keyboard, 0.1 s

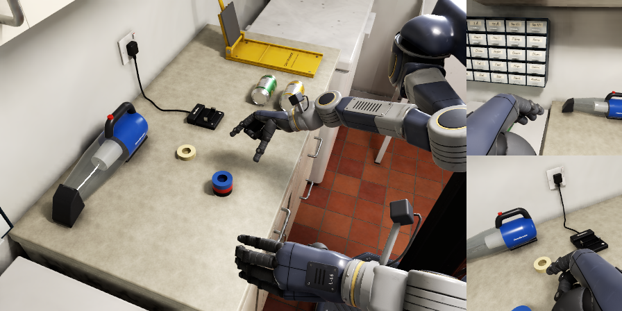R 32 695 735, -64 65 -41, -54 -1 84, 65, tips 15 -8 124, 15 101 125, 6 44 73, -10 40 63, -21 39 58. L 72 541 336, -28 69 67, 95 30 9, 96, tips 15 12 123, 21 -106 124, 4 -106 125, -13 -107 122, -28 -104 102. Camera 830, 0 71 71, 100 0 0

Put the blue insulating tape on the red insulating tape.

R> d5 r3 w3 x1 ring 0 0 1
